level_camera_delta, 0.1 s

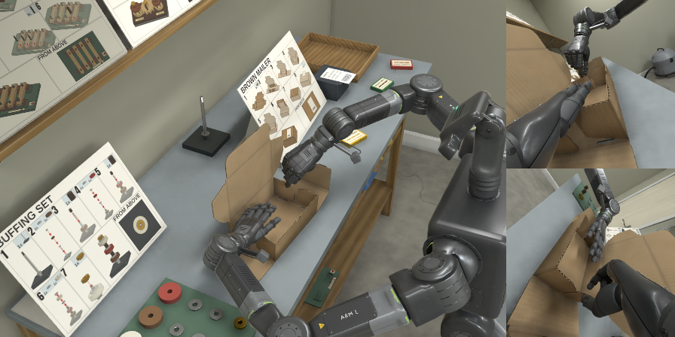R 68 1096 1260, -36 90 24, -68 -8 -73, 5, tips 18 34 124, 16 63 124, 7 46 63, -10 42 58, -22 41 53. L -20 1170 1093, 31 89 34, -30 43 -85, 30, tips 56 -104 75, 27 -144 96, 4 -153 102, -17 -144 97, -40 -123 86. Base. Camera 1177, -3 64 77, 100 4 0

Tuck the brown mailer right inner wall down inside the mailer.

R507457498494510505508t498492501i500506501m499498507r500499505l501498505 L502507499501500500501t501501500i500501501r500500500l500500500 B500500500
